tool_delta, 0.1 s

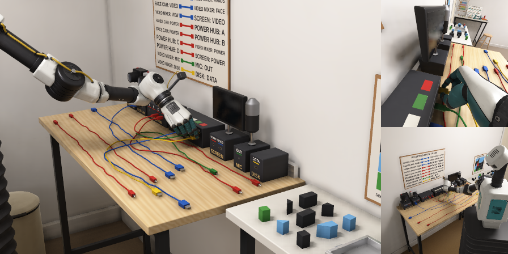R -1 553 1619, 44 88 18, 39 -1 -92, 2, tips 10 36 122, 15 61 125, 7 45 62, -10 43 56, -22 42 51. Base. Camera 600, -1 31 95, 100 3 0

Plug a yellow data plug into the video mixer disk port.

R499499500501501499498t501501500i500498500m500500500r500500500l501500500 B500500500
